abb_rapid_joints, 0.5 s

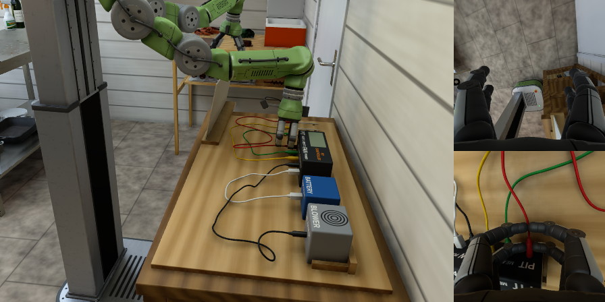R joints -21 30 14 47 128 124 68, 562 -55 39, -8 -20 -98, 0 98 -20, 0, tips 18 -8 130, 18 6 130, -18 11 129, -18 -12 129. L joints 57 -4 68 46 117 136 -127, 298 612 168, -14 13 -98, 95 -25 -17, 126, tips 18 74 147, 18 -74 147, -18 -74 147, -18 74 147. Torso joints 829. Base. Camera 518 -1112 535, -11 89 -44, 99 13 3
T_ROB_R: MoveAbsJ [-21.0,30.4,14.2,46.6,127.7,123.5,67.5], vmax, fine, tool0;
T_ROB_R: g_MoveTo 0.0;
T_ROB_R: Set_thumb [18.1,-8.2,129.5];
T_ROB_R: Set_index [18.4,6.2,129.8];
T_ROB_R: Set_middle [-18.4,11.0,129.3];
T_ROB_R: Set_ring [-18.4,-11.6,129.4];
T_ROB_L: MoveAbsJ [56.7,-4.4,68.5,45.7,117.4,136.5,-126.9], vmax, fine, tool0;
T_ROB_L: g_MoveTo 126.1;
T_ROB_L: Set_thumb [18.4,74.0,146.6];
T_ROB_L: Set_index [18.4,-74.1,146.5];
T_ROB_L: Set_middle [-18.4,-74.1,146.5];
T_ROB_L: Set_ring [-18.4,74.0,146.5];
Set_torso [829.4];
Set_base [0.0,0.0,0.0];

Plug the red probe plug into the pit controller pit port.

T_ROB_R: MoveAbsJ [-21.0,30.3,14.2,46.7,127.8,123.6,67.5], vmax, fine, tool0;
T_ROB_R: g_MoveTo 21.6;
T_ROB_R: Set_thumb [18.1,-19.3,130.8];
T_ROB_R: Set_index [18.4,18.9,131.1];
T_ROB_R: Set_middle [-18.4,18.2,130.4];
T_ROB_R: Set_ring [-18.4,-18.8,130.3];
